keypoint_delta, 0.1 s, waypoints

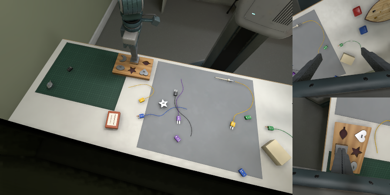R -40 533 459, 0 100 0, -19 0 -98, 0. L 539 388 143, 0 100 0, 88 0 -48, 128. Base. Camera 1359, 2 91 42, 100 -3 0

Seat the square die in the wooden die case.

R499506501500500495501500504 L501500500499500500499500500
